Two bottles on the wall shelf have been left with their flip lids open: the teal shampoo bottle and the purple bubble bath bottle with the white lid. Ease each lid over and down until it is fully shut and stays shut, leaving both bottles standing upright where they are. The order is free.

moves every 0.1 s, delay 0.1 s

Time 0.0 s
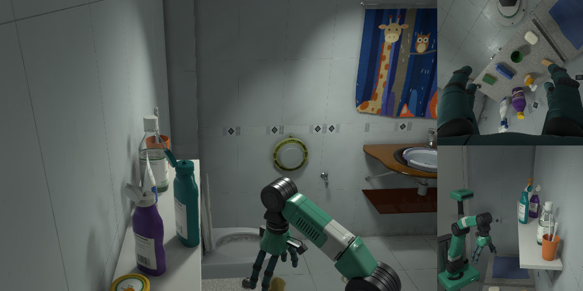C523 R540689474500600500433500426126t518426647i518574647m482574647r482426647e590664432

hold
Rt500508503i500496502m500496502r500504502
Rt500537510i500481507m500481507r500519507
Rt500569507i500458510m500458510r500542510
Rt500591489i500447507m500447507r500553507
Rt500578476i500451502m500451502r500549502
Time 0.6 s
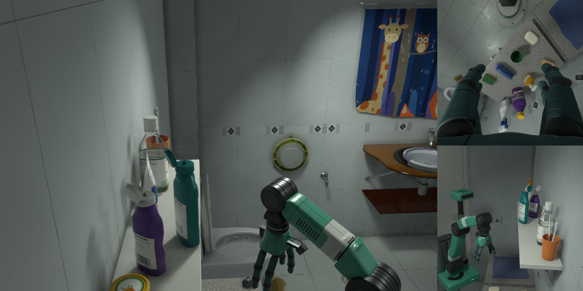C523 R540689474500600500433500426057t518476657i518549655m482549655r482451655e590664432

Rt500545478i500470499m500470499r500530499
Rt500520487i500489499m500494500r500506500
Rt499516488i500482498m500497499r500503499
Rt495506495i500476489m500494492r500506492
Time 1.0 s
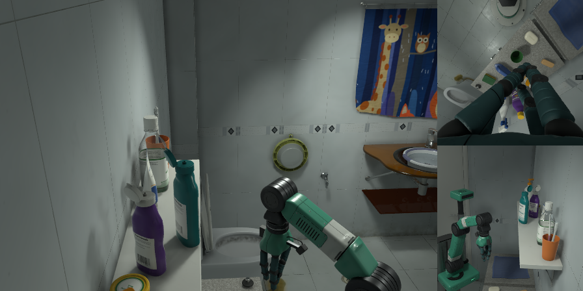C523 R540689474500600500433500426000t518522644i518531658m482514656r482486656e590664432

Rt488491500i500476472m500492473r500508473
Rt484479501i500481457m500498459r500502459
Rt486476503i500486458m500504461r500496461
Rt494486501m500504478r500496478
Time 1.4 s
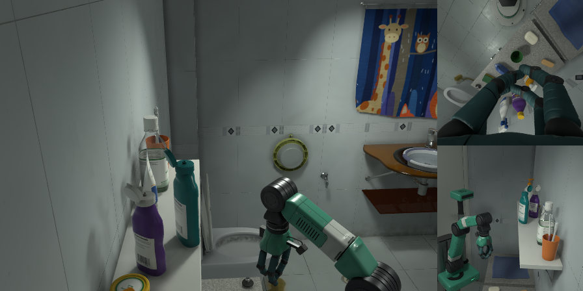C523 R540689474500600500433500426000t504508645i518511628m482507626r482493626e590664432

Rt497495500i500504490m500503490r500497490
Rt499500499i500502497m500502496r500498496
Rt500501499i500501498
R500499500t500501500i500500499m500501499r500499499
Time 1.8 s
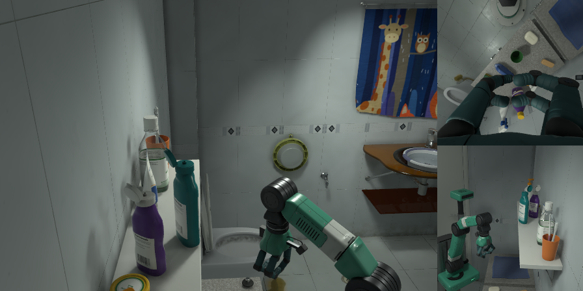C523 R540689474500600500433500426000t500499646i518512610m482510609r482490609e590664432

R500496500i500499499e500496500
R500492500t500501500e500492500
R500488500t500501500i500499499e501486500
R500484500e501483500
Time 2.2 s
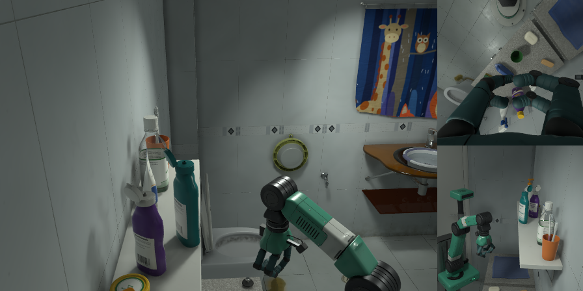C523 R540686474500600500433500426000t500500646i518512609m482511608r482489608e590662432

R500479500t500500501e500479500
R500476500e499478501
R500473500e497478502
R500472500e497478503
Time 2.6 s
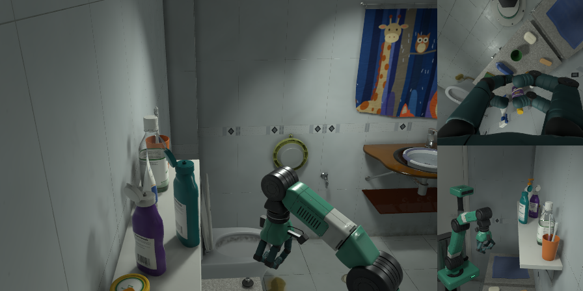C523 R540678474500600500433500426000t500500647i518512608m482511608r482489608e589654433

R500475500e499478501
R500477500e500477500
R500477500e500477500
R500476500e499477501
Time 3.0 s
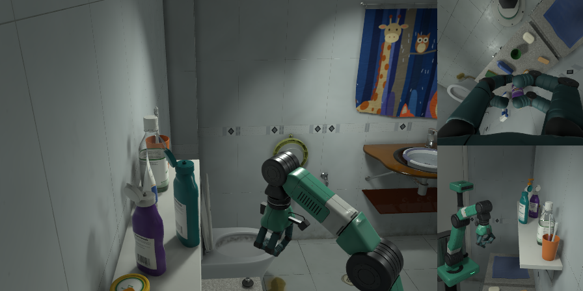C523 R540668474500600500433500426000t500500647i518512608m482511608r482489608e589645433

R500477500e500477500
R500478500e500477500
R500478500e500477500
R500478500e501477499
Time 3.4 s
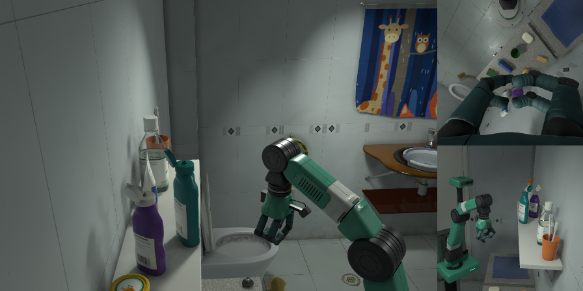C523 R540659474500600500433500426000t500500647i518512608m482511608r482489608e589636433

R500477500e500477500
R500478500e500477500
R500478500e500478500
R500479500e500478500
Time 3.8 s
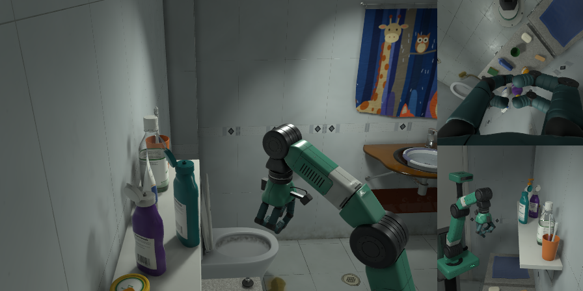C523 R540650474500600500433500426000t500500647i518512608m482511608r482489608e589627433

R500478500e500478500
R500479500e500478500
R500478500e500477500
R500477500e500477500
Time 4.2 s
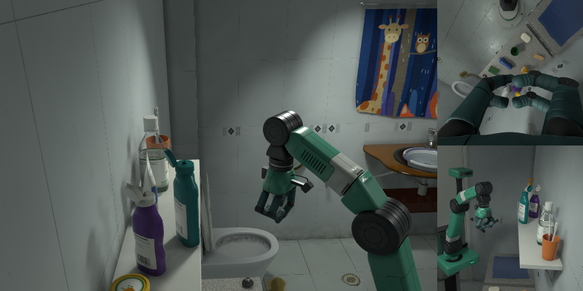C523 R540642474500600500433500426000t500500647i518512608m482511608r482489608e589618433

R500477500e500477500
R500477500e500477500
R500477500e499477500
R500477500e500477500
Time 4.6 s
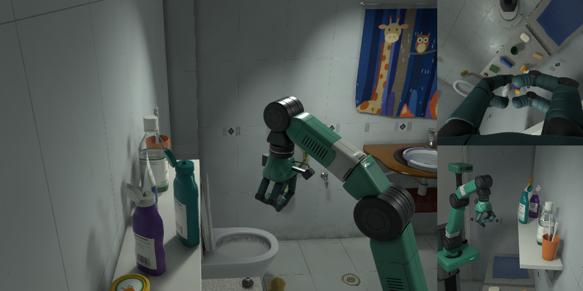C523 R540633474500600500433500426000t500500647i518512608m482511608r482489608e589609433

R500478500e500477500
R500477500e500477500
R500477500e500477500
R500478500e500477500
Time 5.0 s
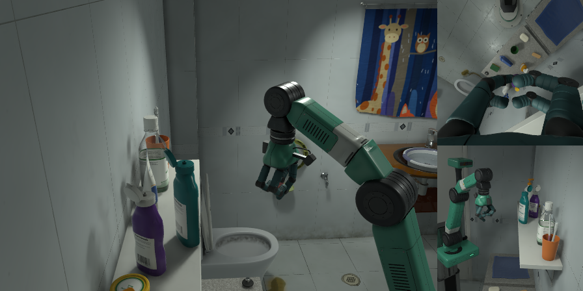C523 R540624474500600500433500426000t500500647i518512608m482511608r482489608e589601433

R500477500e500477500
R500477500e500477500
R500478500e500477500
R500479500e501477499
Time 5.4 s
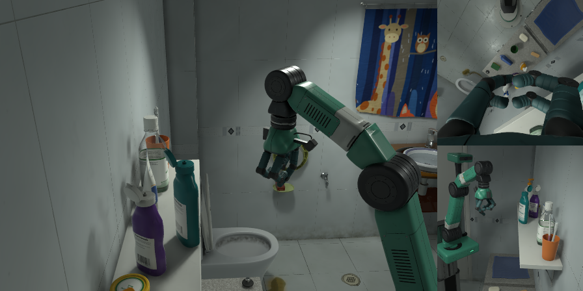C523 R540615474500600500433500426000t500500647i518512608m482511608r482489608e589592433

R500480500e502476498
R500484500e504476497
R500488500e503482498
R500492500e501490499
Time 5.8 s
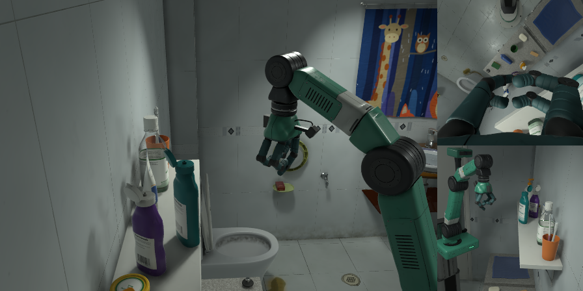C523 R540608474500600500433500426000t500500647i518512608m482511608r482489608e590583432

hold
hold
R499499499500502501500
R494495496500509503500
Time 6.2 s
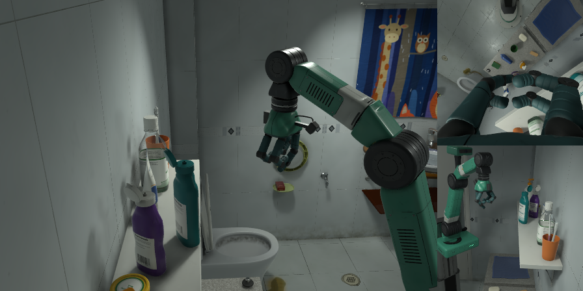C523 R540606474500600500433500426000t500500647i518512608m482511608r482489608e590582432

R487491492501519506500
R480486487501530510500
R476482484500538513500
R475479483498541515500
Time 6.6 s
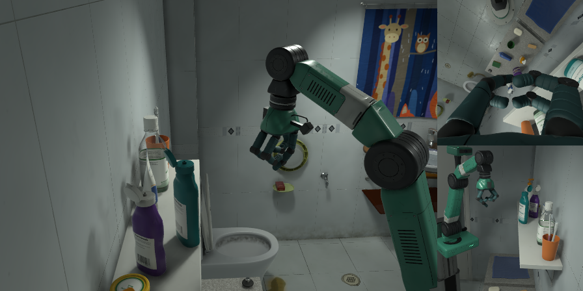C523 R534603471491600502415493448000t500500647i518512608m482511608r482489608e590582430

R475479484496542516500
R474479484494541516500
R475479483492541516500
R475479483490540517500
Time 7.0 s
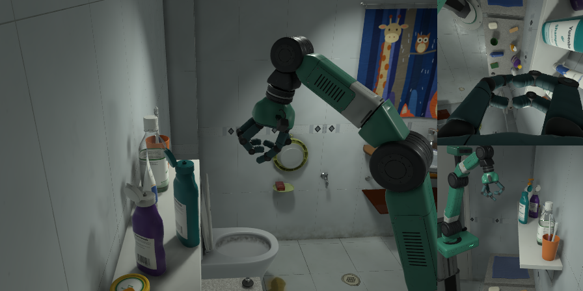C523 R524594464473596507404473501000t500500647i518512608m482511608r482489608e590581427

R475479483489539518500
R475479484487538518500
R474480484485537518500
R473481483483537519500
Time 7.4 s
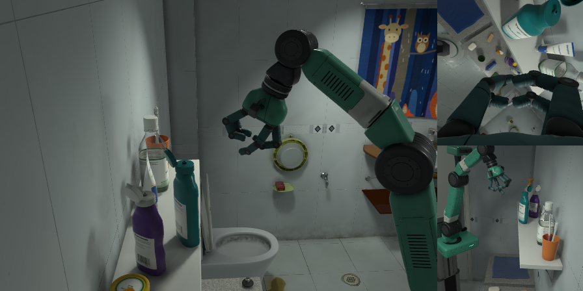C523 R514586458456589511427457553000t500500647i518512608m482511608r482489608e591580424

R473482483482536519500
R474482482480535520500
R473484482479533520500
R472486482477532521500
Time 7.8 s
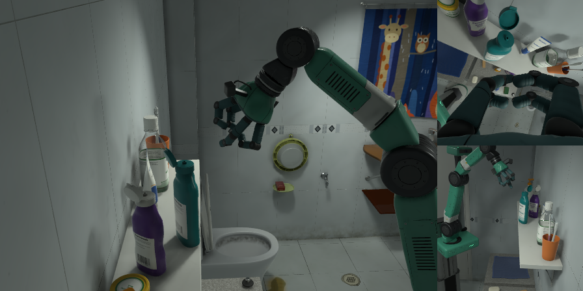C523 R503579451440579515473462589000t500500647i518512608m482511608r482489608e592580420

R471488482476531521500
R472490482475528520500
R474493483477524519500
R478496486480520516500
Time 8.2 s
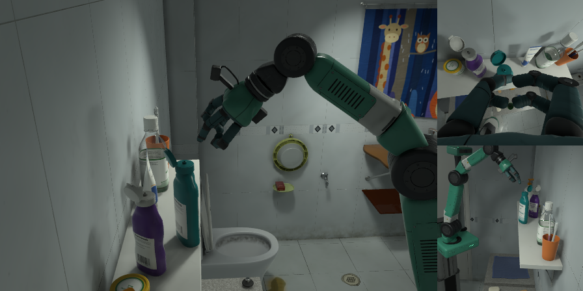C523 R491574444428567518517492598000t500500647i518512608m482511608r482489608e594579416

R483498489484515513500
R490500494490508507500
hold
R499500500499501501500
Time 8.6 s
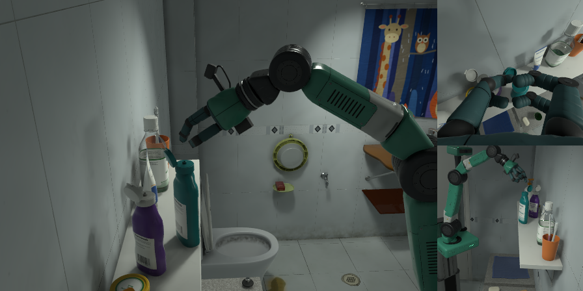C523 R485573440422559520534514593000t500500647i518512608m482511608r482489608e595579415

hold
hold
hold
R489500498
